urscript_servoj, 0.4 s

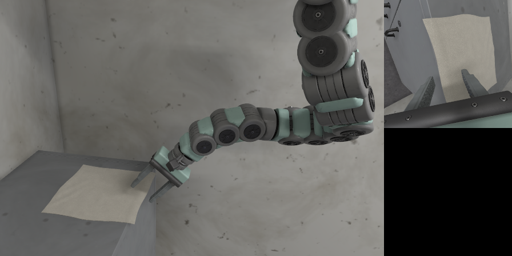R joints 26 -8 29 35 41 -19 108, 490 -94 872, 64 0 -77, 77 0 64, 60. Torso joints 404. Base. Camera 276 676 1424, 10 -91 -40, -99 -13 5
servoj([0.4566, -0.1361, 0.5134, 0.6115, 0.7070, -0.3364, 1.8851])
rq_move(116)
set_torso([0.404])
set_base([0.000, 0.000, 0.0000])

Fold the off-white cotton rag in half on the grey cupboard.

servoj([0.3704, -0.1714, 0.4657, 0.5734, 0.5489, -0.2387, 1.8659])
set_base([0.000, 0.000, -0.0001])
